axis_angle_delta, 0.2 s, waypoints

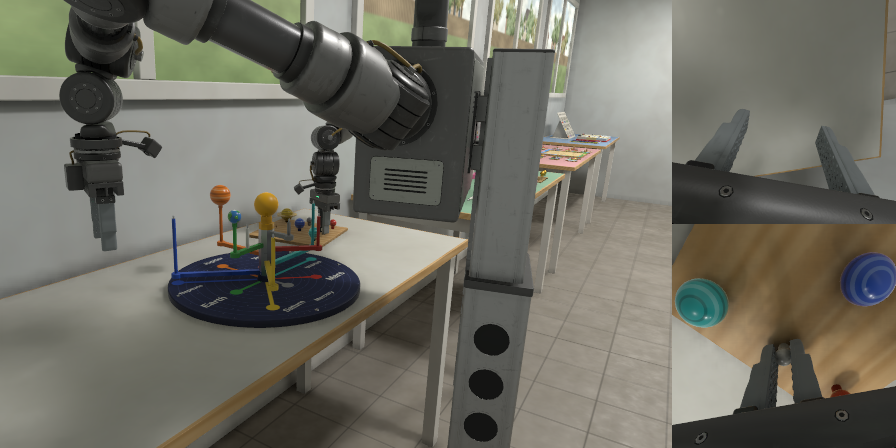R 408 -496 28, 0 0 -100, 76 -65 0, 14. L 473 371 231, 0 0 -100, -77 64 0, 65. Base. Camera -93 995 469, 29 -92 -26, -95 -30 3

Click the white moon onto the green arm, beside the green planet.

right position: 0.0 0.1 0.6; rotation: -0.06 -0.98 -0.21 0.1; gripper: 0.0
left position: 0.0 0.0 0.0
